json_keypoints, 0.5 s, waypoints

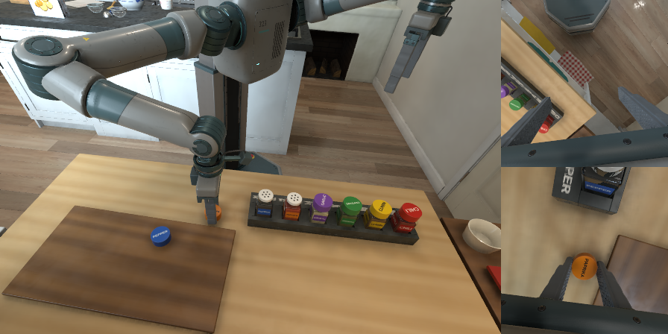R 367 -524 17, 0 0 -100, 65 -76 0, 46. L 586 -17 318, 0 0 -100, 0 100 0, 128. Base. Camera 703 -799 593, -45 58 -68, 75 65 5
{"right": {"points": [367.1, -524.7, 137.0, 345.4, -499.4, 17.1, 388.5, -549.3, 16.9]}, "left": {"points": [586.1, -17.2, 438.3, 585.8, 57.1, 318.5, 585.8, -90.9, 318.1]}, "base": [0.0, 0.0, 0.000]}

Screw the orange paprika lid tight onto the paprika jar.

{"right": {"points": [386.7, -509.3, 209.7, 360.7, -499.2, 89.7, 413.1, -518.8, 89.7]}, "left": {"points": [586.0, -16.9, 438.3, 585.8, 57.2, 318.4, 585.8, -90.8, 318.3]}}
